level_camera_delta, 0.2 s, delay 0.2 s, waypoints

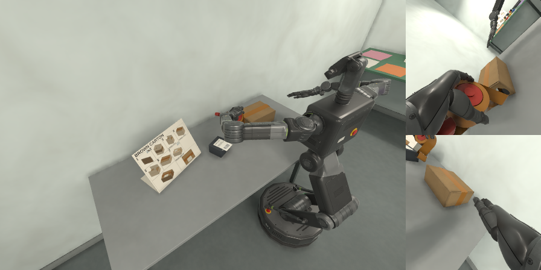R 718 947 1367, -30 95 0, -85 -26 46, 29, tips 55 104 74, 27 143 96, 4 153 102, -18 145 97, -41 125 83. L 187 874 1127, 15 84 52, -64 48 -60, 96, tips 19 6 125, 22 -100 126, 1 -109 123, -14 -109 121, -27 -104 102. Base. Camera 1876, -5 67 74, 100 8 0

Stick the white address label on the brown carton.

R500499500500500500499t499500500i500500500m500500500r500499501l500500499 L490500430488484474485t490456500i497508501m502515501r503515503l505508504 B500501500
